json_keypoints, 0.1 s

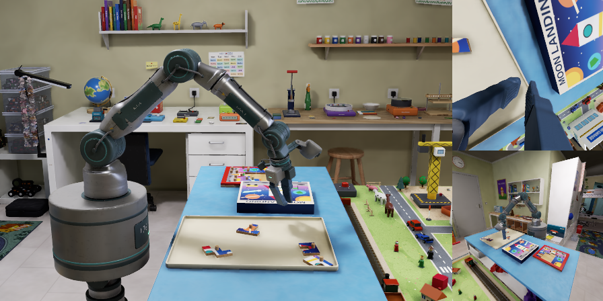R 670 38 883, 14 26 -95, 56 77 30, 15. Base. Camera 753 -1665 1475, -16 96 -24, 99 17 -1
{"arm": {"points": [652.4, 6.6, 997.8, 659.9, 24.4, 878.2, 679.3, 51.3, 888.4]}, "base": [0.0, 0.0, 0.000]}

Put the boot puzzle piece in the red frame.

{"arm": {"points": [673.4, -53.0, 998.1, 682.8, -38.6, 878.1, 705.8, -14.6, 887.8]}}
